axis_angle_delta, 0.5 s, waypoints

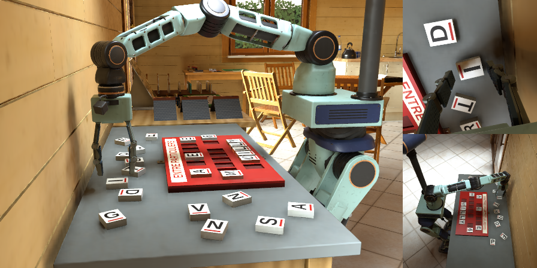R 650 247 46, 0 0 -100, 100 4 0, 66. Base. Camera 550 1231 359, -12 -97 -23, -99 12 0

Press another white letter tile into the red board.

position: 0.0 -0.3 -2.1; rotation: 0.02 -0.12 -0.99 0.5
base: 0.0 0.0 0.0
